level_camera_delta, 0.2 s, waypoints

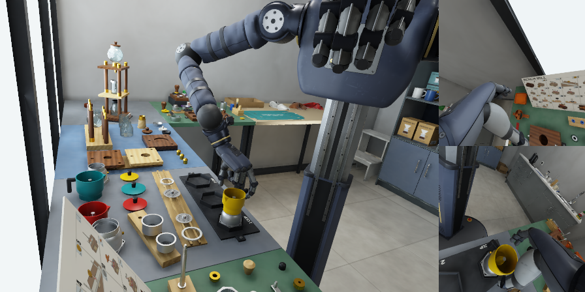R 93 405 757, -1 100 0, 88 1 -48, 78, tips 15 0 124, 24 94 126, 6 94 125, -10 40 66, -21 39 60. L 120 1 300, 0 100 0, 50 0 87, 96, tips 15 12 123, 21 -106 124, 4 -106 125, -13 -107 122, -28 -104 102. Base. Camera 538, 4 35 94, 99 -11 0

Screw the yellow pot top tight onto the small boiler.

R501499499500448499499i500500500m500500500r500499500l500500500 L499500500500500500500 B500500500
